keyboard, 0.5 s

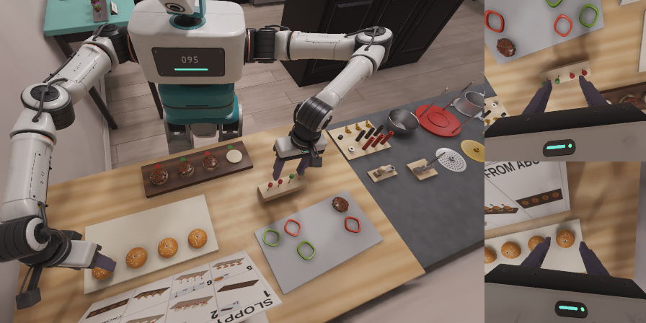R -347 671 101, 0 100 0, -100 0 4, 74. L 176 626 366, -1 100 0, -97 -1 -26, 70. Base. Camera 736, 4 84 54, 100 -5 0

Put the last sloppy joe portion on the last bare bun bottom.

L> d117 f5 s38
